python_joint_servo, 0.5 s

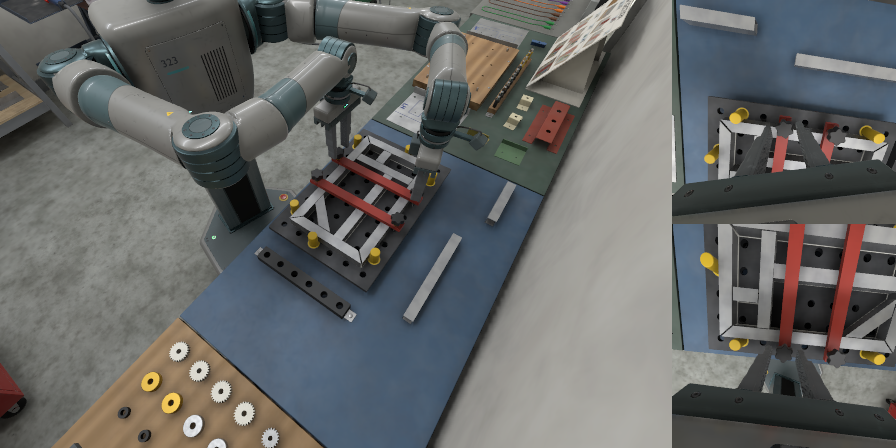R joints 95 -14 -89 98 -86 89 97, 387 227 117, 0 0 -100, 26 -97 0, 44. L joints 86 48 -79 99 88 -98 -95, 624 303 116, 0 0 -100, 56 -83 0, 44. Torso joints 683. Base. Camera 913 -157 755, -44 30 -85, 60 80 -2
right.servo_j([1.652, -0.250, -1.559, 1.702, -1.504, 1.548, 1.690])
right.gripper.move(0.044)
left.servo_j([1.492, 0.835, -1.374, 1.722, 1.535, -1.715, -1.664])
left.gripper.move(0.044)
torso.move(0.683)
base.move(0.000, 0.000, 0.000)

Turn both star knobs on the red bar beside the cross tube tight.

right.servo_j([1.790, -0.107, -1.385, 1.816, -1.332, 1.662, 1.695])
left.servo_j([1.746, 0.857, -1.422, 1.775, 1.741, -1.825, -1.595])
torso.move(0.675)
